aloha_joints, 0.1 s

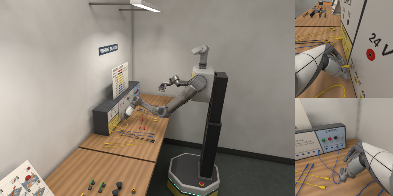R joints -19 57 -3 136 23 -54 89, 481 -398 184, 35 49 -80, 82 -57 0, 12, tips 16 31 122, 18 71 124, 7 47 80, -11 44 71. L joints 39 3 -32 61 -19 -88 146, 764 150 52, 59 -10 -80, 7 -98 17, 0, tips 18 -40 122, 20 -61 123, 7 -48 69, -11 -47 61. Torso joints 804. Base. Camera 133 1687 932, 22 -90 -37, -97 -25 2
[0.678, 0.045, -0.550, 1.063, -0.324, -1.543, 2.548, 0.00, 0.018, -0.040, 0.122, 0.020, -0.061, 0.123, 0.007, -0.048, 0.069, -0.011, -0.047, 0.061, -0.340, 0.991, -0.054, 2.376, 0.409, -0.934, 1.558, 0.12, 0.016, 0.031, 0.122, 0.018, 0.071, 0.124, 0.007, 0.047, 0.080, -0.011, 0.044, 0.071, 0.804, 0.000, 0.000, 0.000]

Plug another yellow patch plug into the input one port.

[0.695, 0.043, -0.547, 1.031, -0.317, -1.527, 2.552, 0.00, 0.019, -0.058, 0.115, 0.022, -0.045, 0.114, 0.007, -0.048, 0.068, -0.011, -0.047, 0.060, -0.339, 0.991, -0.055, 2.375, 0.409, -0.935, 1.559, 0.12, 0.016, 0.030, 0.122, 0.018, 0.071, 0.124, 0.006, 0.047, 0.080, -0.011, 0.044, 0.071, 0.804, 0.000, 0.000, 0.000]
